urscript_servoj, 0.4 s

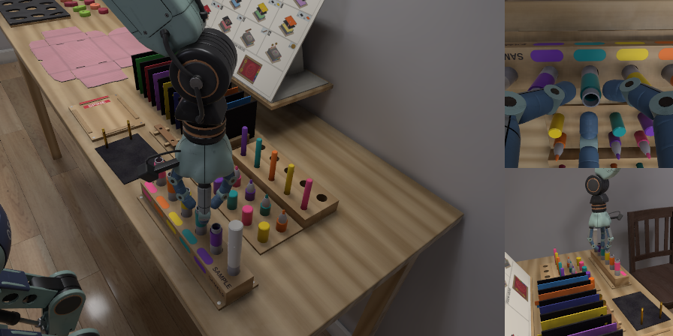R joints 34 22 111 8 41 -104, 350 -250 96, -2 2 -100, 45 89 1, 28, tips 0 -22 146, 20 11 147, -18 10 147. Torso joints 245. Base. Camera 149 -650 559, 45 62 -64, 83 -55 6
servoj([0.5997, 0.3756, 1.9460, 0.1433, 0.7184, -1.8070])
rq_move(205)
set_thumb([0.000, -0.022, 0.146])
set_index([0.020, 0.011, 0.147])
set_middle([-0.018, 0.010, 0.147])
set_torso([0.245])
set_base([0.000, 0.000, 0.0000])

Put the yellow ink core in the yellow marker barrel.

servoj([0.5196, 0.4393, 1.7149, 0.1099, 0.8661, -1.6896])
rq_move(216)
set_thumb([0.000, -0.021, 0.146])
set_index([0.017, 0.010, 0.146])
set_middle([-0.016, 0.010, 0.146])
